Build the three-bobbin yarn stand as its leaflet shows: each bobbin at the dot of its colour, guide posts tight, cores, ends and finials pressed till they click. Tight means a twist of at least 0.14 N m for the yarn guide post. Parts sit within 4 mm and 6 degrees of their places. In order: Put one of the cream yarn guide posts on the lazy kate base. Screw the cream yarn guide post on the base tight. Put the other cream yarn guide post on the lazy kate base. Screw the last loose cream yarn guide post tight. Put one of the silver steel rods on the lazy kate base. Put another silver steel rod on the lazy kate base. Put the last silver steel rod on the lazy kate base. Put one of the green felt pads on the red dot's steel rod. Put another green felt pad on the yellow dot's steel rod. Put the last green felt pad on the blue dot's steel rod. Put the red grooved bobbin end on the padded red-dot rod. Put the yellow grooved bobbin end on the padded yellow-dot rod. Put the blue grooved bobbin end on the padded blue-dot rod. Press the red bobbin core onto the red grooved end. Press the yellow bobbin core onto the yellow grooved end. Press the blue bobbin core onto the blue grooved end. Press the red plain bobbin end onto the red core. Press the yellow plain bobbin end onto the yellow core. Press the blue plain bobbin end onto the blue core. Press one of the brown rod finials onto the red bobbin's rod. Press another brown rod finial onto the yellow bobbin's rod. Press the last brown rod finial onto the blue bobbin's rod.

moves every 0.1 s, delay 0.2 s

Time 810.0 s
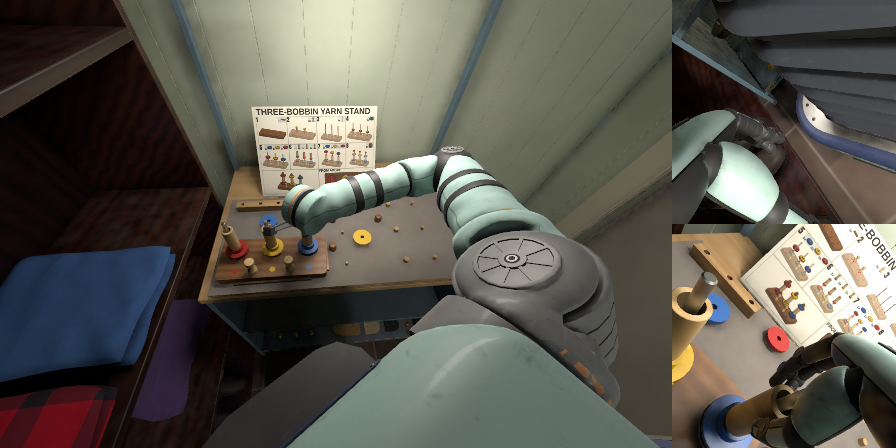C552 R480621342500600500488500599038t513514605i520563605m506565605e554570339 L442744197504596472513472405081t513510603i518411604m503410605e445624171 E464548

R500471508500500500500m500510500
R500466519500494500500
R500471530500488500500
R501488538500484500500
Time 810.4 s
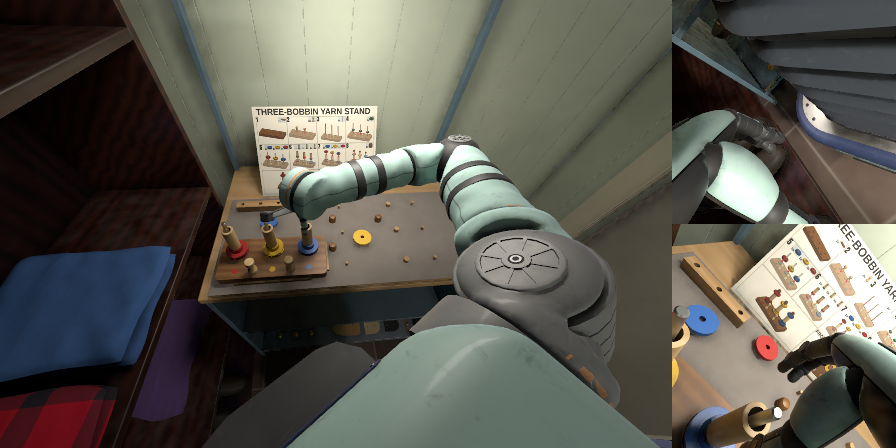C552 R480610347500600500485500599069t513498605i520580605m506580605e556563341 L442744197504596472513472405081t513510603i518411604m503410605e445624171 E464548

R501504543500483500500
R500516544501482500500
R500524543501482501500
R500527542501483501500
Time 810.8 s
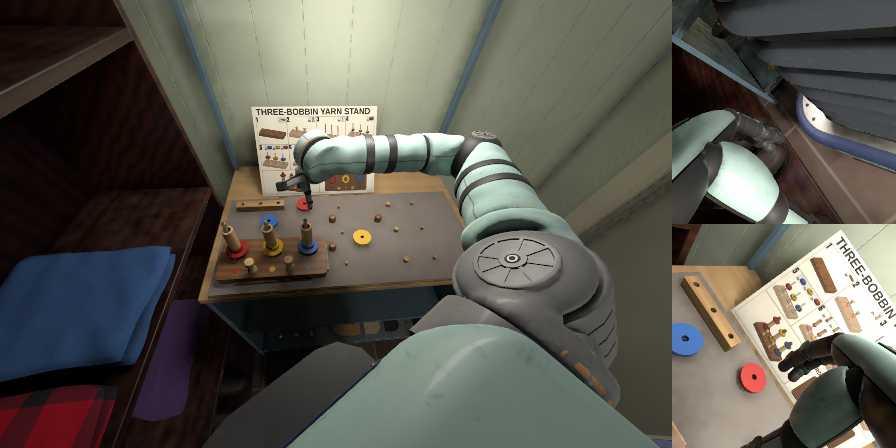C552 R480610365501600500461501592070t513498605i520580605m506580605e563564339 L442744197504596472513472405081t513510603i518411604m503410605e445624171 E464548

R500528541501483501500
R500529540501483501500
R501527537501485501500
R501524533501487500500
